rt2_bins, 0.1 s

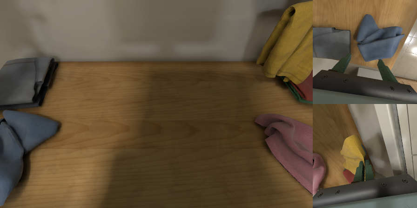R 603 -402 278, 53 0 -85, 83 -17 52, 5. L 415 450 205, 1 -1 -100, -100 0 -1, 78. Base. Head 0 52. Camera 221 0 397, 62 0 -79, 0 -100 0

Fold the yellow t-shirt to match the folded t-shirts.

0 130 119 128 126 125 132 242 128 128 128 128 128 128 73 128 128 128 128 128
